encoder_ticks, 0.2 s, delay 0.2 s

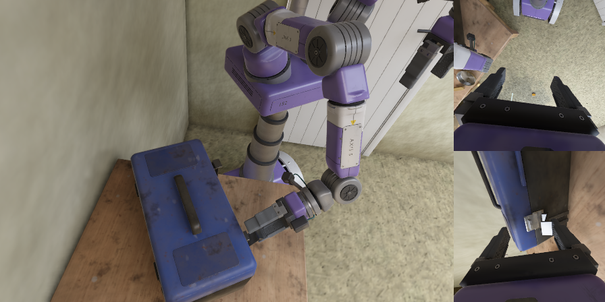R joints -4 63 -21 89 -80 69 60, 487 -417 147, -7 -90 -43, 3 42 -91, 86. L joints -46 31 -18 77 -8 83 32, 429 -18 445, 0 0 -100, 0 100 0, 94. Torso joints 380. Camera 679 -651 775, -54 34 -77, 45 89 8
2003,2768,1811,3058,1143,2828,2734,86,1520,2400,1847,2928,1953,2997,2413,94,380

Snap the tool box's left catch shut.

2080,2635,1864,3093,1196,2700,2602,86,1520,2400,1847,2927,1953,2997,2413,94,380
